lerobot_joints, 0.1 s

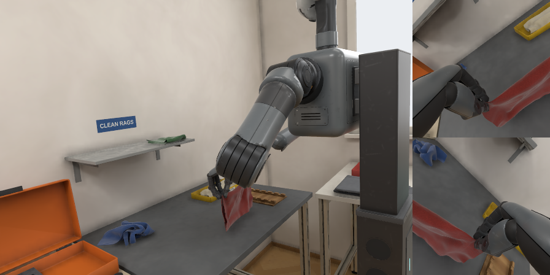R joints 41 49 -84 127 7 -76 86, 423 -26 156, 0 -2 -100, 98 21 -1, 0, tips 15 39 124, 24 51 125, 6 51 125, -13 48 121. L joints -6 59 -51 140 -9 -79 82, 371 183 158, -1 0 -100, -98 -21 1, 0, tips 16 -37 124, 24 -51 125, 6 -50 124, -13 -48 121. Torso joints 795. Base. Camera -297 928 502, 69 -71 -13, -72 -69 -8
{"right_j1.pos": 41.1, "right_j2.pos": 49.0, "right_j3.pos": -84.4, "right_j4.pos": 127.4, "right_j5.pos": 7.0, "right_j6.pos": -75.9, "right_j7.pos": 86.3, "right_grip.pos": 0, "right_thumb_x.pos": 15.3, "right_thumb_y.pos": 38.6, "right_thumb_z.pos": 123.7, "right_index_x.pos": 23.8, "right_index_y.pos": 50.9, "right_index_z.pos": 124.6, "right_middle_x.pos": 5.6, "right_middle_y.pos": 50.8, "right_middle_z.pos": 124.9, "right_ring_x.pos": -12.7, "right_ring_y.pos": 48.1, "right_ring_z.pos": 121.3, "left_j1.pos": -5.6, "left_j2.pos": 58.7, "left_j3.pos": -51.1, "left_j4.pos": 139.8, "left_j5.pos": -8.7, "left_j6.pos": -78.8, "left_j7.pos": 82.1, "left_grip.pos": 0, "left_thumb_x.pos": 16.5, "left_thumb_y.pos": -37.2, "left_thumb_z.pos": 124.1, "left_index_x.pos": 23.9, "left_index_y.pos": -51.4, "left_index_z.pos": 124.7, "left_middle_x.pos": 5.6, "left_middle_y.pos": -49.9, "left_middle_z.pos": 124.3, "left_ring_x.pos": -12.6, "left_ring_y.pos": -47.7, "left_ring_z.pos": 121.3, "t1.pos": 794.8, "forward.pos": 0.0, "left.pos": 0.0, "turn_left.pos": 0.0}

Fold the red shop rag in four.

{"right_j1.pos": 43.7, "right_j2.pos": 53.5, "right_j3.pos": -84.2, "right_j4.pos": 127.5, "right_j5.pos": 10.7, "right_j6.pos": -67.8, "right_j7.pos": 81.2, "right_grip.pos": 0, "right_thumb_x.pos": 21.1, "right_thumb_y.pos": 70.8, "right_thumb_z.pos": 108.1, "right_index_x.pos": 22.7, "right_index_y.pos": 34.0, "right_index_z.pos": 116.7, "right_middle_x.pos": 5.6, "right_middle_y.pos": 41.0, "right_middle_z.pos": 119.9, "right_ring_x.pos": -12.2, "right_ring_y.pos": 48.1, "right_ring_z.pos": 121.3, "left_j1.pos": -4.4, "left_j2.pos": 52.6, "left_j3.pos": -54.1, "left_j4.pos": 139.4, "left_j5.pos": -12.5, "left_j6.pos": -87.2, "left_j7.pos": 85.2, "left_grip.pos": 0, "left_thumb_x.pos": 21.5, "left_thumb_y.pos": -70.4, "left_thumb_z.pos": 107.9, "left_index_x.pos": 22.8, "left_index_y.pos": -33.1, "left_index_z.pos": 115.8, "left_middle_x.pos": 5.6, "left_middle_y.pos": -40.1, "left_middle_z.pos": 119.1, "left_ring_x.pos": -13.1, "left_ring_y.pos": -47.6, "left_ring_z.pos": 121.3, "t1.pos": 794.8, "forward.pos": 0.0, "left.pos": 0.0, "turn_left.pos": 0.0}
